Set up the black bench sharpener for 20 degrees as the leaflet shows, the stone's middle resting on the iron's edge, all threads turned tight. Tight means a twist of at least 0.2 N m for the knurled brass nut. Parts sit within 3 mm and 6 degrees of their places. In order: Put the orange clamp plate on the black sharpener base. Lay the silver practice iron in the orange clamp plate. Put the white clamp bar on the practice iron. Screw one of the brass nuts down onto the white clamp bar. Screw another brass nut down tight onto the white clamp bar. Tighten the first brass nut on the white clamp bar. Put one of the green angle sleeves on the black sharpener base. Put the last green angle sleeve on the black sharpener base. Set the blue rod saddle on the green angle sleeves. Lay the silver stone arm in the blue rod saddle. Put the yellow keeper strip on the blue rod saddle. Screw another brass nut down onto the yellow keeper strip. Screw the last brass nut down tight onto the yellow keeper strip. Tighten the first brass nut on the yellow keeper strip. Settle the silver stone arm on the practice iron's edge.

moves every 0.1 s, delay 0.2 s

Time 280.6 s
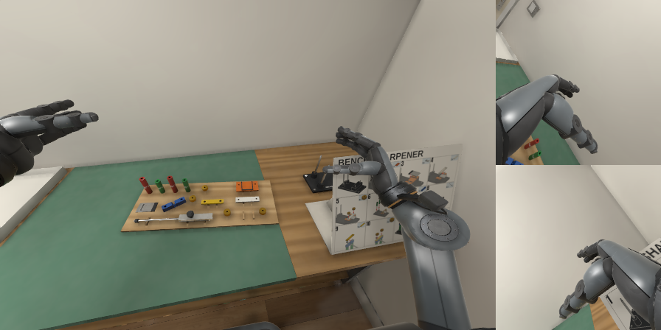C541 R557563333416508554547462580096t517487622i529606624m506607625r482607621e582621217 L417536324554502584584489446096t517513622i529394623m506393625r482393621e381554192 E492541

hold
R500494500
R500485500
R500475500
R500467500
R500466499
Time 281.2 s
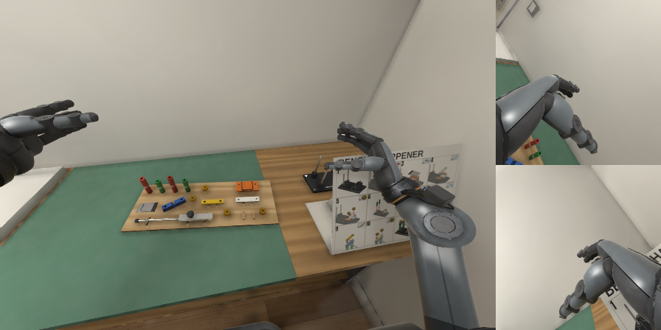C541 R557559333416508554547462580096t517487622i529606624m506607625r482607621e585621219 L417536324554502584584489446096t517513622i529394623m506393625r482393621e381554192 E492541

R500468499
R499478500
R499490500
R500498500
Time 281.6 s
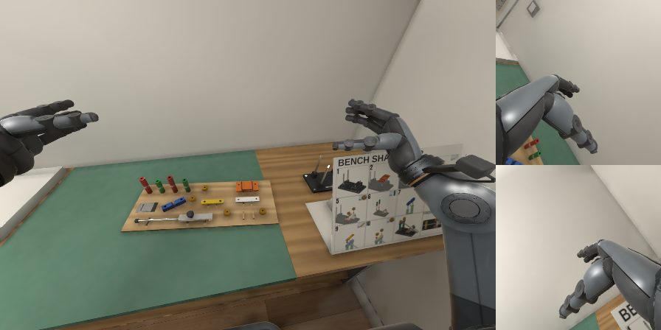C541 R557544333416508554547462580096t517487622i529606623m506607625r482607621e596617229 L417536324554502584584489446096t517513622i529394623m506393625r482393621e381554192 E492541

hold
hold
R500498500 L500498500
R500494500e498496502 L500494500e500494500
R500488500e497489500 L500488500e500487500
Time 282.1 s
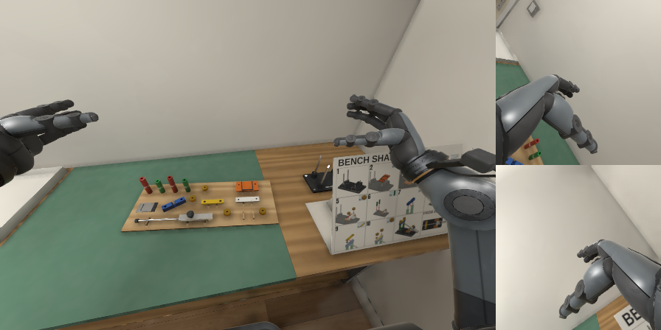C541 R557543333416508554547462580096t517487622i529606623m506607625r482607621e598616231 L417536324554502584584489446096t517513622i529394623m506393625r482393621e381554192 E492541

R500483500e498482499 L500483500e500482500
R500478500e501479502 L500478499e500479500
R500474500e504477506 L500473499e500478501
R500476500e503478503 L500476500e500479501
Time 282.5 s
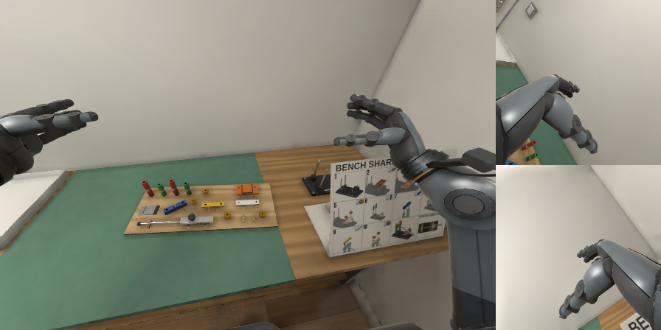C541 R557543333416508554547462580096t517487622i529606623m506607625r482607621e597618232 L417536324554502584584489446096t517513622i529394623m506393625r482393621e381555192 E492541

R500480500e500479500 L500480501e500480501
R500480500e500480499 L500480500e500480500
R500479499e500480500 L500480500e500480500
R500480499e500480501 L500480500e500480500
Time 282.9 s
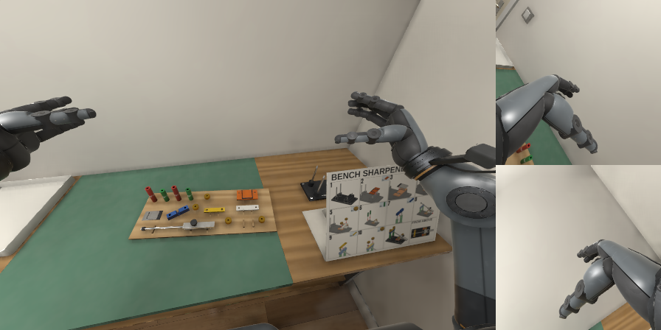C541 R557541333416508554547462580096t517487622i529606623m506607625r482607621e598617233 L417534325554502584584489446096t517513622i529394623m506393625r482393621e381554192 E492541

R500481500e500481500 L500481500e500481500
R500481501e500480500 L500481500e500481500
R500481500e500480500 L500480500e500481500
R500482500e499481499 L500482500e500481499
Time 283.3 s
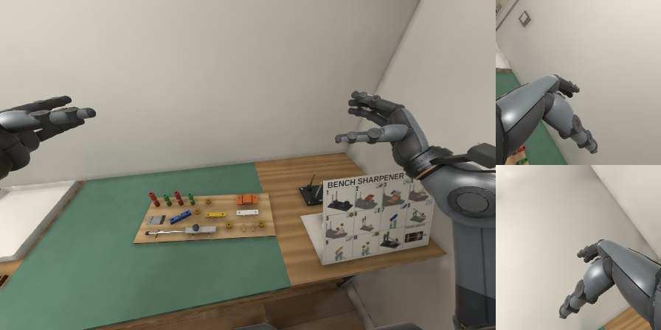C541 R557541333416508554547462579096t517487622i529606623m506607625r482607621e599617233 L417534325554502584584489446096t517513622i529394623m506393625r482393621e381554193 E492541

R500481500e499481499 L500481499e500481499
R500481500e499480499 L500481499e500480499
R500480500e500480500 L500480500e500480500
R500480500e500480500 L500481500e500480500
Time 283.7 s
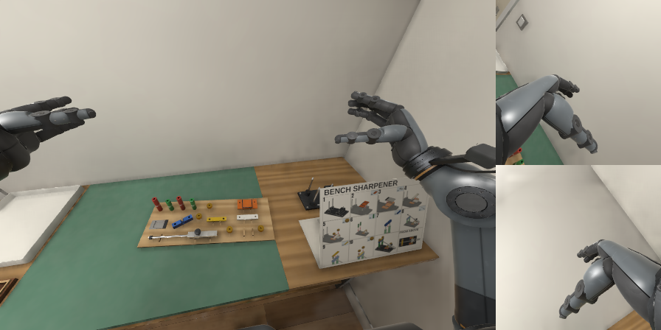C541 R557541333416508554547462579096t517487622i529606623m506607625r482607621e598617233 L417534324554502584584489446096t517513622i529394623m506393625r482393621e381554192 E492541

R500483500e498481497 L500483500e500481500
R500488500e495484494 L500488500e500483499
R500493499e496491496 L500493500
hold
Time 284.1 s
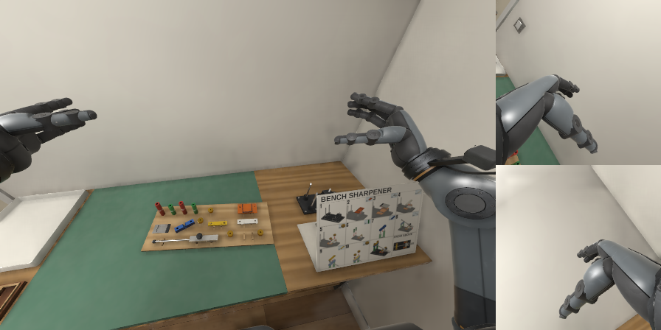C541 R557543333416508554547462579096t517487622i529606623m506607625r482607621e598617232 L417535324554502584584489446096t517513622i529394623m506393625r482393621e381554192 E492541

R500500500
hold
hold
hold
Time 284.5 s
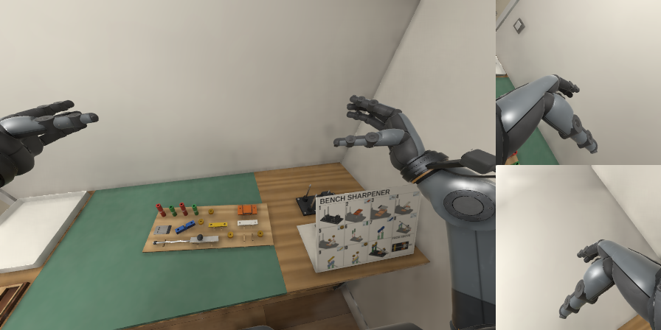C541 R557543333416508554547462579096t517487622i529606623m506607625r482607621e597617231 L417536324554502584584489446096t517513622i529394623m506393625r482393621e381554192 E492541

B500500502
B500500507
B500500514
B500500522
B500500528
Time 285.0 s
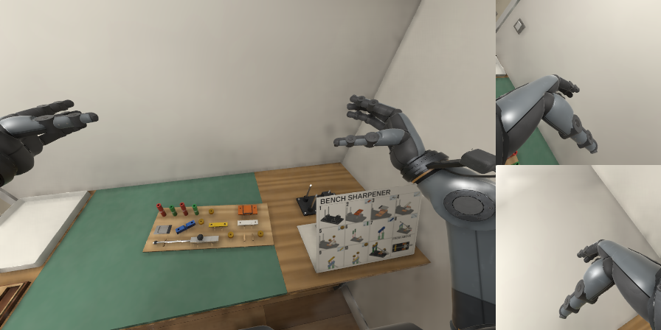C541 R557543333416508554547462579096t517487622i529606623m506607625r482607621e597617231 L417536324554502584584489446096t517513622i529394623m506393625r482393621e381554192 E492541

R499499500 L499500499 B500500534
B500500540
R499500500 B500500546
B500500551
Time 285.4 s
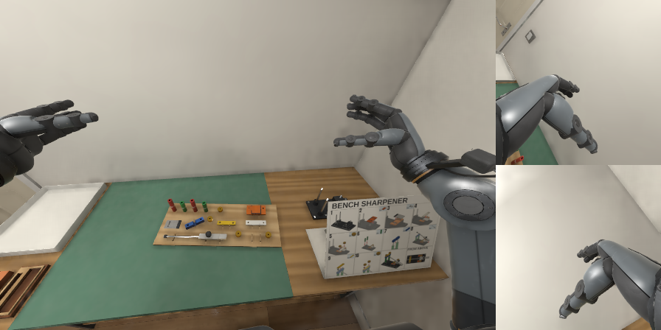C541 R557543333416508554547462579096t517487622i529606623m506607625r482607621e597617231 L417536324554502584584489446096t517513622i529394623m506393625r482393621e381554192 E492541

B500500556
L499500499 B500500560
B500500565
B500500570
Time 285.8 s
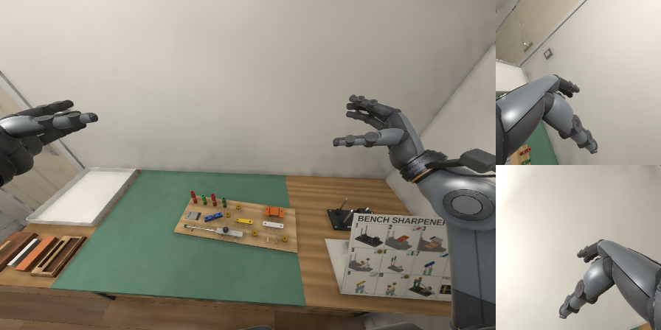C541 R557543333416508554547462580096t517487622i529606623m506607625r482607621e597617231 L417536324554502584584489446096t517513622i529394623m506393625r482393621e381554192 E492541

B500500573
B500500576
R499500500 B500500579
B500500581
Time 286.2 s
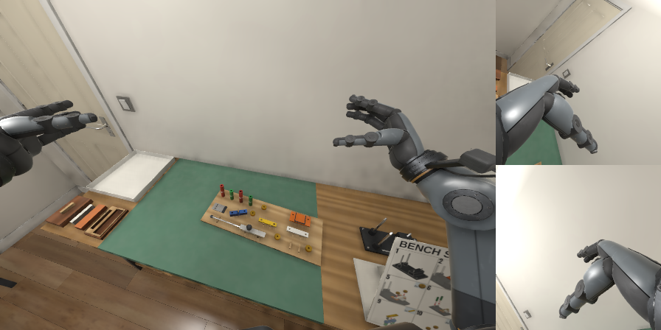C541 R557543333416508554547462580096t517487622i529606623m506607625r482607621e597617231 L417536324554502584584489446096t517513622i529394623m506393625r482393621e381554191 E492541

R500499500 B500500583
B500500583
B500500584
B500500584
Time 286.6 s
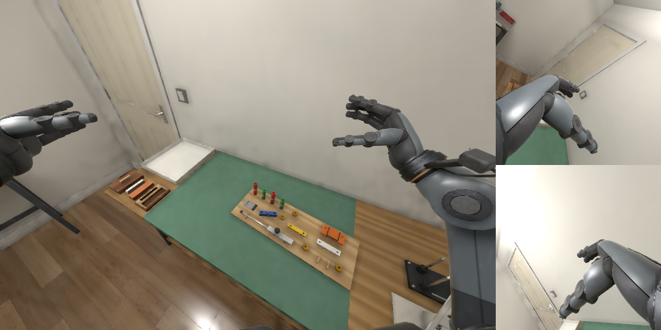C541 R556543333416508554547462580096t517487622i529606623m506607625r482607621e597617231 L417536324554502584584489446096t517513622i529394623m506393625r482393621e381554191 E492541

B500500583
B500500582
B500500580
B500500577
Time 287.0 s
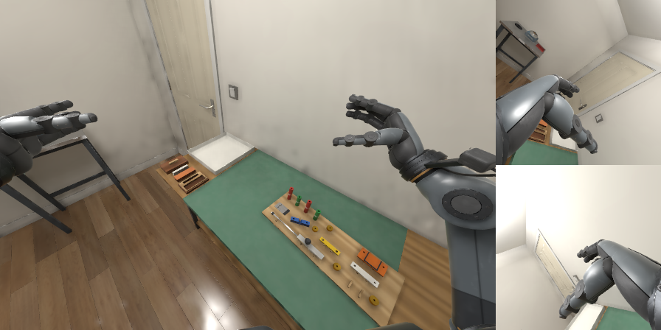C541 R556543333416508554547462580096t517487622i529606623m506607625r482607621e597617232 L417536324554502584584489446096t517513622i529394623m506393625r482393621e381554191 E492541

B500500575
B500500572
B500500567
B500500562
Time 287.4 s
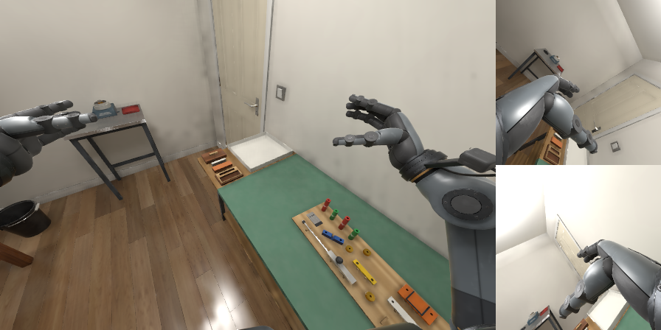C541 R556543333416508554547462580096t517487622i529606623m506607625r482607621e597617232 L417536324554502584584489446096t517513622i529394623m506393625r482393621e381554191 E492541

B500500558
B500500553
B500500547
B500500541
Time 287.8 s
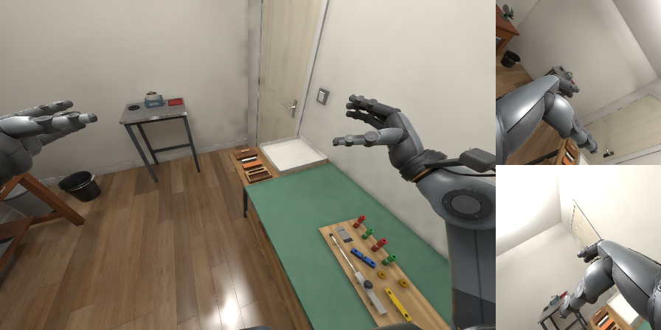C541 R556543333416508554547462580096t517487622i529606623m506607625r482607621e597617232 L417536324554502584584489446096t517513622i529394623m506393625r482393621e381554192 E492541

R501500499 B500500536
L501499501 B500500530
R501500500 B500500523
B500500516
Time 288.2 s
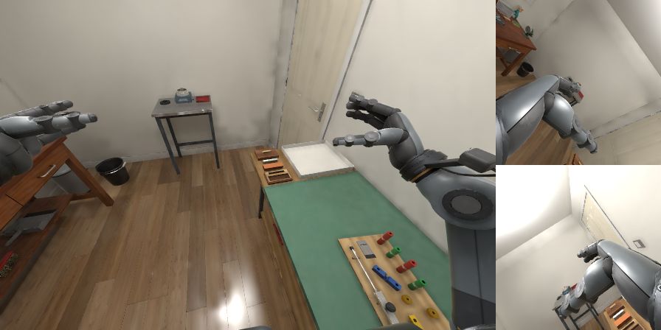C541 R556543333416508554547462579096t517487622i529606623m506607625r482607621e597617231 L417536324554502584584489446096t517513622i529394623m506393625r482393621e381554192 E492541

R501500500 L501500501 B500500510
B498500504
L501500500 B489500500
R501500499 B475500499
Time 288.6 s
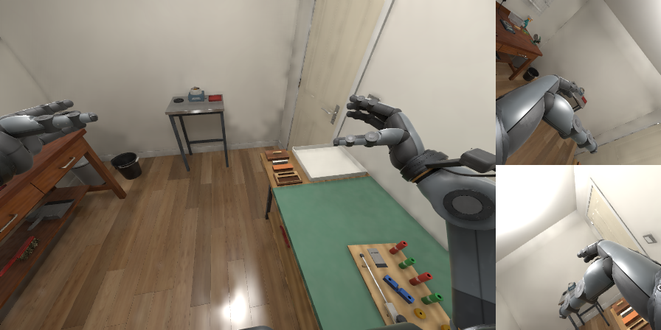C541 R557543333416508554547462579096t517487622i529606623m506607625r482607621e597617231 L417536324554502584584489446096t517513622i529394623m506393625r482393621e381554192 E492541

B463500499
B461500499
B470500499
B485500499
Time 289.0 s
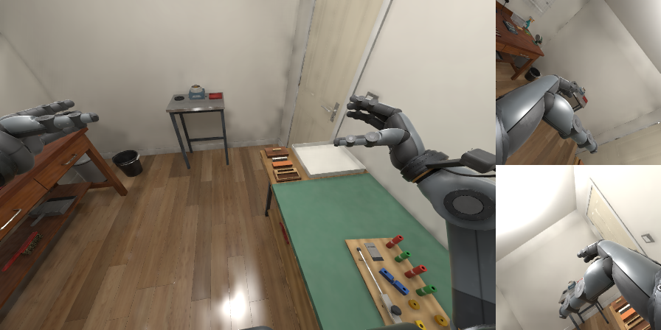C541 R557544333416509554547462580096t517487622i529606623m506607625r482607621e597616229 L417537324554503584584488446096t517513622i529394623m506393625r482393621e381553190 E492541

B497500495
B502500486
B502500473
R502499496 B501500462
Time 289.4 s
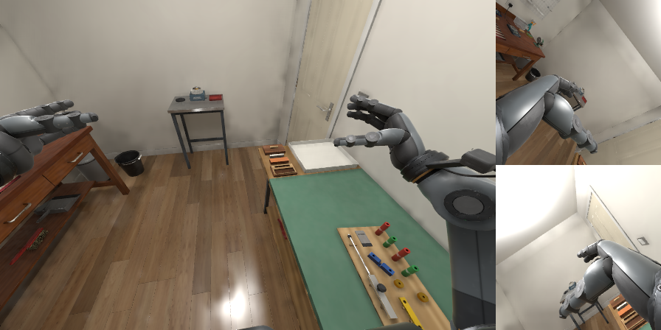C540 R557543333416508554548462579096t517487622i529606623m506607625r482607621e597617233 L417536325554502584584489446096t517513622i529394623m506393625r482393621e381554194 E492541

L504496492 B500500452
B499500444
B499500437
R499501504 L499502505 B500500432
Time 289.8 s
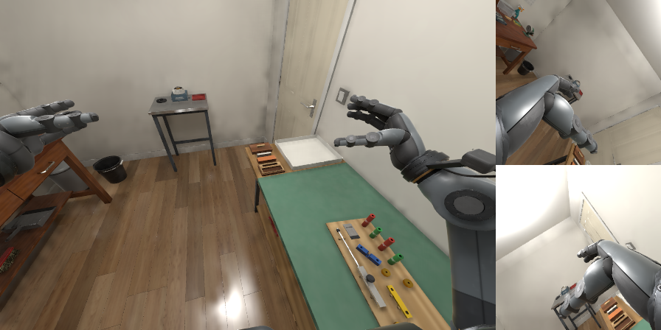C541 R557543333416508554547462579096t517487622i529606623m506607625r482607621e597617232 L417536325554502584584489446096t517513622i529394623m506393625r482393621e381554193 E492541

R500500502 B501500427
B500500423
B500500421
B500500422
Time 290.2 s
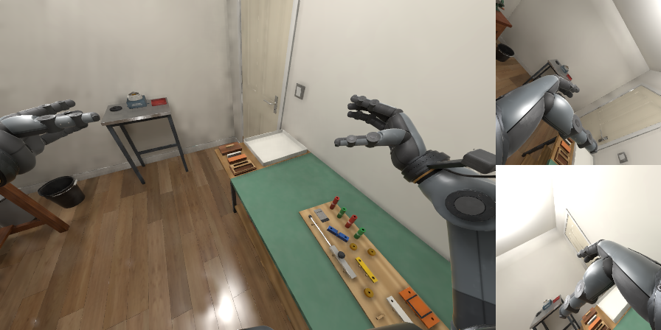C541 R557543332416508554547462580096t517487622i529606623m506607625r482607621e598617230 L417536325554502584584489446096t517513622i529394623m506393625r482393621e381553192 E492541

B500500424
B500500428
B500500434
B500500440
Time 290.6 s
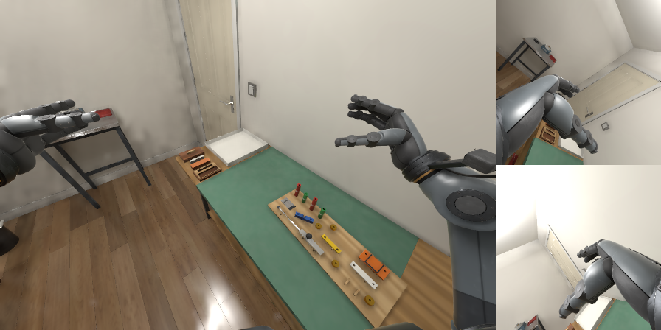C541 R557543333416508554547462579096t517487622i529606623m506607625r482607621e597617231 L417536325554502584584489446096t517513622i529394623m506393625r482393621e380553193 E492541

B500500448
B500500458
R499500500 L499500499 B500500467
B500500478
